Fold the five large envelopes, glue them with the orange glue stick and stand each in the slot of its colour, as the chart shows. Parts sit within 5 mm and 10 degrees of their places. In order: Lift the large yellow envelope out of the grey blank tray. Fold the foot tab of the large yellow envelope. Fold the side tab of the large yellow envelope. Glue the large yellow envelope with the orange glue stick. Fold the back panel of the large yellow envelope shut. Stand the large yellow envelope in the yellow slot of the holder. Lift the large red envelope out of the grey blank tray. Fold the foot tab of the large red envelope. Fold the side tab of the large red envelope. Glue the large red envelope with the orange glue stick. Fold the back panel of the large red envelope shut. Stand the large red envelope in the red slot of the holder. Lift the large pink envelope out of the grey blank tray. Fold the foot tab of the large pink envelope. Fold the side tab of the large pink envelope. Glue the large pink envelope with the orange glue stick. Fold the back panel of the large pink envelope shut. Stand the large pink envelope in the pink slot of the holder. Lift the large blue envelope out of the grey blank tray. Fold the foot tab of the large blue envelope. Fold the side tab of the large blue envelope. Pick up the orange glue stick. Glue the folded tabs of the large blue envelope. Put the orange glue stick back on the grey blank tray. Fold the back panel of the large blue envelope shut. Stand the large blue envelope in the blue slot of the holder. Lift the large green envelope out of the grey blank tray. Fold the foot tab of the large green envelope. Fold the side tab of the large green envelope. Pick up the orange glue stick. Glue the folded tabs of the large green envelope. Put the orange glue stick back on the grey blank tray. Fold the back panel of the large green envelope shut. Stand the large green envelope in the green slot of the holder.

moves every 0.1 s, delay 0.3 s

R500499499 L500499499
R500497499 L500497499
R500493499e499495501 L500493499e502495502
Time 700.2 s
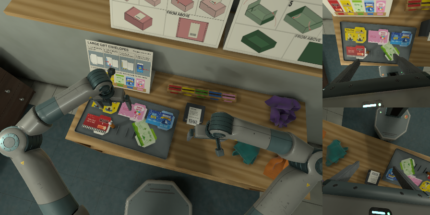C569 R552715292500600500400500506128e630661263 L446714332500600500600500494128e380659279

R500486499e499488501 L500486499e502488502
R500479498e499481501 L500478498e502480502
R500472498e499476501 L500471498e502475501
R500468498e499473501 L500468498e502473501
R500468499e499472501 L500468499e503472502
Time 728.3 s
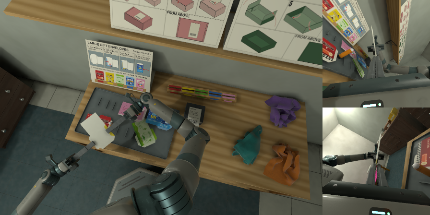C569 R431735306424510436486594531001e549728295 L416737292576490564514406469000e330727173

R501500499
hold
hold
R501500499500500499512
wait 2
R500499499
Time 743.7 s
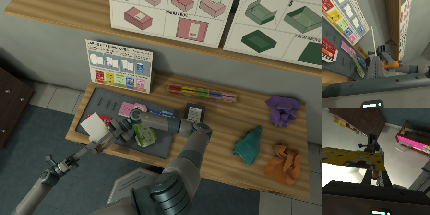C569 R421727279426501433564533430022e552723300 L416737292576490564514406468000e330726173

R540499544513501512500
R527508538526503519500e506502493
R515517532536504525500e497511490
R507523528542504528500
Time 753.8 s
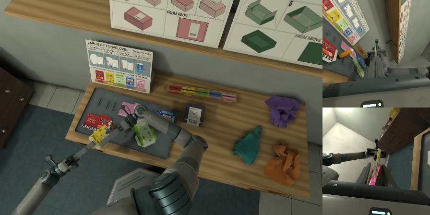C569 R423739289424511436487594532042e547735286 L416737292576489564513406468000e330727173

R501499499500500500460
R501499499500500500460
R501500499500500500469
hold
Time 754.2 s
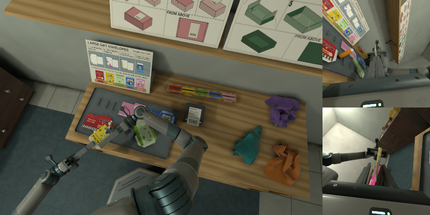C569 R423739288424511436487594532042e547735286 L416737292576489564513406468000e330727173

hold
hold
hold
hold
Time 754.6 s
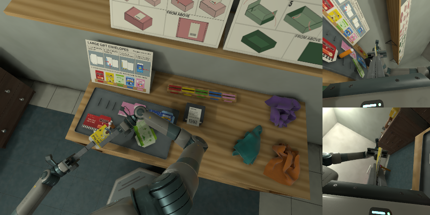C569 R423739288424510436486594532002e547735286 L416737292576490564514406468000e330727173

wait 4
B500500498
B500500493
B500500486
B500501478
B500501470
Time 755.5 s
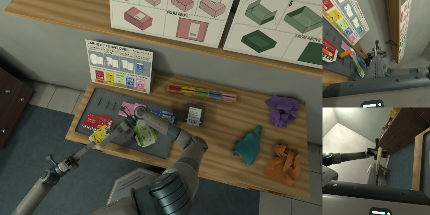C569 R424739288423510437486594532002e547735285 L416737292577490563513406468000e330727173

B500501463
B500500457
B499501450
B499501444
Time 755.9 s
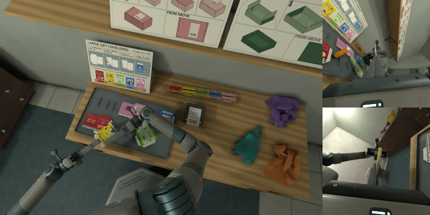C569 R430739291419510443489594533002e552735280 L423737295581490557511406467000e329726182

B500501439
B500501434
B500501429
B500501426
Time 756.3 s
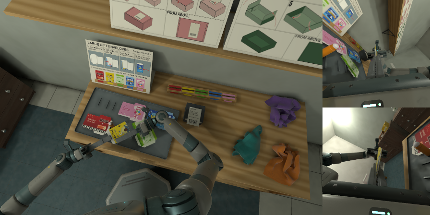C569 R446739294411510456494594534002e564735265 L440737300589490544506406466000e328726201

B500502423
B499502420
B499501418
B499501418
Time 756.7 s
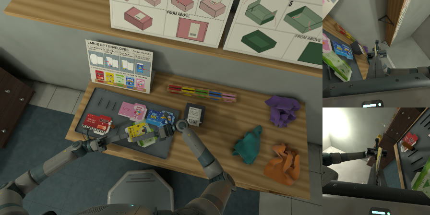C569 R467739296403510477502594534002e576735242 L463737302597490523498406466000e332726230

B500502417
B500502417
B500501419
B499501421
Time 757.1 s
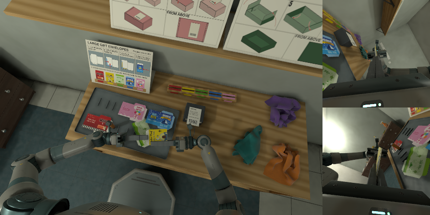C569 R492739290401510501510594533002e584735212 L489737298599490499490406467000e344726260

B499502423
B500502426
B500501430
B500501435
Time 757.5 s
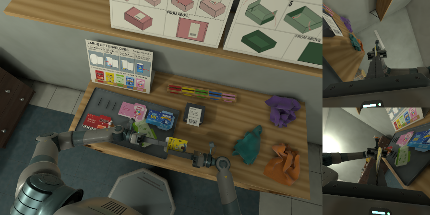C569 R514739280404510526518594529002e584735181 L513737289596490474482406471000e364726287

B500501440
B500501445
B499501451
B499501458
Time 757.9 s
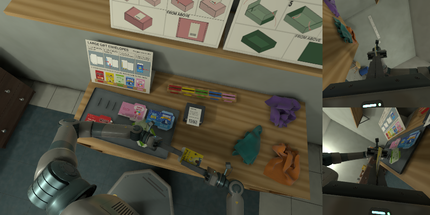C569 R530739268411510545524594525002e577735156 L531737276589490455476406475000e385727306

B500501465
B500500472
B500500480
B500500487
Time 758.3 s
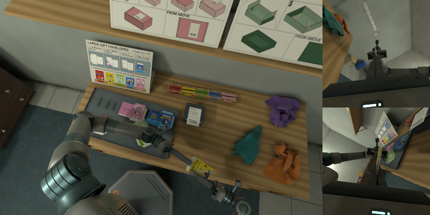C569 R539739257419510557527594521002e570735138 L541737265581490443473406479000e403727316

hold
R499499500
hold
hold
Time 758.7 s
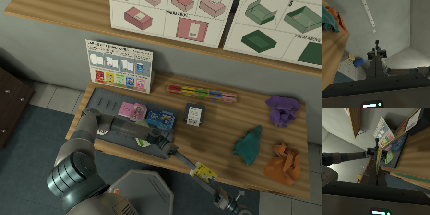C569 R543739252422510562528594520002e566735131 L545737260578490438472406480000e411727320

hold
R499499499500500500524
hold
hold
hold
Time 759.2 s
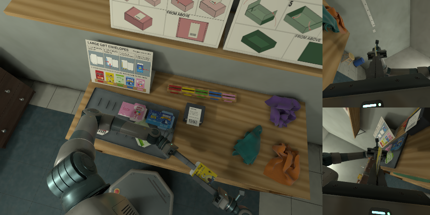C569 R543739253422510562528594520002e566735131 L545737261578490439472406480000e411727320

R508498493
R526496478
R544494465
R555492456
